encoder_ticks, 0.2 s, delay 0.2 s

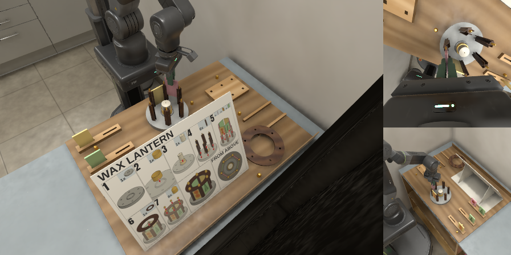R joints -8 19 109 0 52 -22, 411 -15 151, 0 0 -100, 50 -86 0, 4. Torso joints 462. Base. Camera 944 -339 760, -44 35 -83, 61 79 1
1956,2264,3288,2049,2641,1795,4,462,0,0,2048

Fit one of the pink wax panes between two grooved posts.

1955,2310,3315,2050,2567,1796,0,462,0,0,2048
